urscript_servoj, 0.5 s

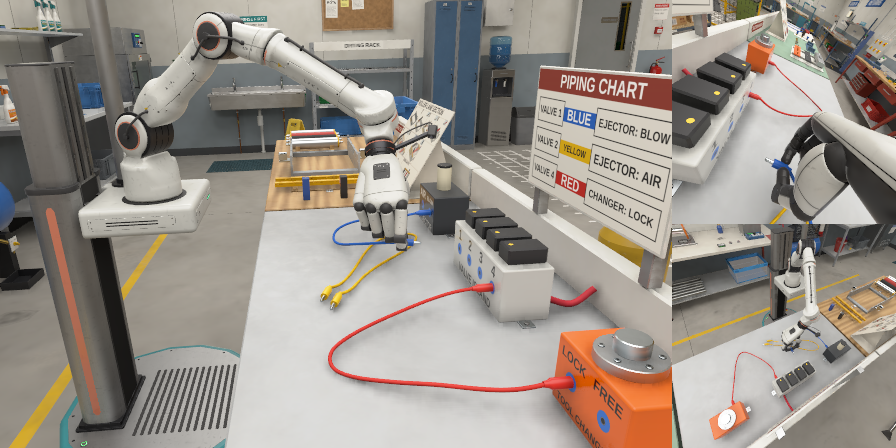R joints 27 43 76 -55 60 86, 669 -423 62, 17 4 -98, -23 -97 -8, 0, tips 25 52 154, 26 80 156, 9 64 89, -14 60 79, -31 59 72. Torso joints 533. Base. Camera 456 -1367 460, 8 94 -34, 100 -9 -3
servoj([0.4778, 0.7531, 1.3317, -0.9684, 1.0430, 1.5078])
rq_move(255)
set_thumb([0.025, 0.052, 0.154])
set_index([0.026, 0.080, 0.156])
set_middle([0.009, 0.064, 0.089])
set_ring([-0.014, 0.060, 0.079])
set_little([-0.031, 0.059, 0.072])
set_torso([0.533])
set_base([0.000, 0.000, 0.0000])

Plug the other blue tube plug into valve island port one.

servoj([0.4997, 0.7663, 1.3670, -0.9200, 0.8654, 1.4450])
set_thumb([0.029, 0.076, 0.141])
set_index([0.031, 0.056, 0.142])
set_little([-0.030, 0.059, 0.072])
set_base([0.000, 0.000, 0.0005])
